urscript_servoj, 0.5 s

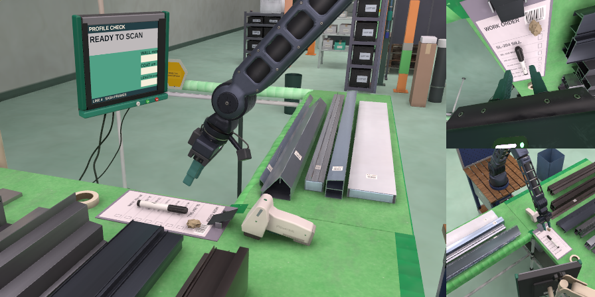R joints 1 28 0 111 2 14 -2, 897 -93 111, 46 0 -89, 0 100 0, 34. Camera 541 734 526, 30 -88 -36, -95 -32 0
servoj([0.0237, 0.4901, 0.0049, 1.9347, 0.0268, 0.2411, -0.0406])
rq_move(176)

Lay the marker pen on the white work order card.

servoj([0.0244, 0.4156, 0.0042, 1.9703, 0.0262, 0.2825, -0.0403])
